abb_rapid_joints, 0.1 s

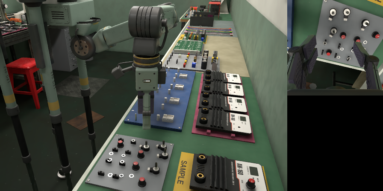R joints 0 111 85 88 69 95 74, 596 -394 925, 0 0 -100, 28 -96 0, 68. Torso joints 578. Base. Camera 735 -927 1264, -24 86 -45, 96 26 0
MoveAbsJ [0.1,110.6,85.2,87.8,69.4,95.1,74.0], vmax, fine, tool0;
g_MoveTo 67.9;
Set_torso [578.0];
Set_base [0.0,0.0,0.0];

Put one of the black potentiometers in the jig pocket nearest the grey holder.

MoveAbsJ [-1.0,107.9,87.7,90.3,72.0,92.0,72.6], vmax, fine, tool0;
g_MoveTo 32.6;
Set_base [-0.2,0.1,0.0];
